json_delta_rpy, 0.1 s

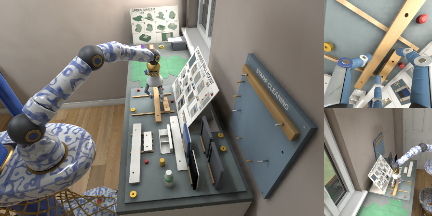R 523 398 68, 0 0 -100, 100 -1 0, 73, tips 0 -25 146, 47 27 146, -47 27 147. Base. Camera 514 -517 801, 3 74 -67, 100 -8 -4

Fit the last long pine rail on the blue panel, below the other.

{"arm": {"position": {"x": 0.3, "y": -0.1, "z": -6.7}, "rotation": {"roll": 0.2, "pitch": -0.2, "yaw": 0.2}}}
